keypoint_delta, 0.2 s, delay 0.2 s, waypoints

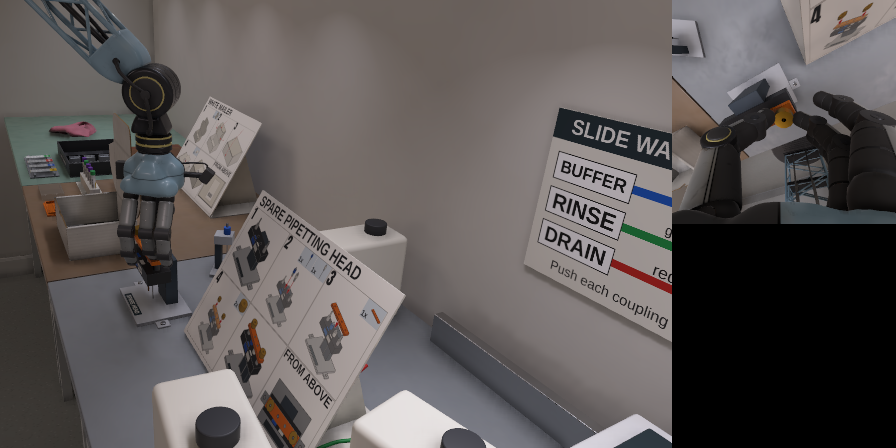R -293 436 934, -1 100 0, 2 0 -100, 22, tips 0 -24 177, 30 46 178, 0 22 177, -30 46 178. Camera 592, 3 37 93, 100 -8 0

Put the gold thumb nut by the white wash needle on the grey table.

R499501502501499484501499517t500519495i500500500m500483494r500500500
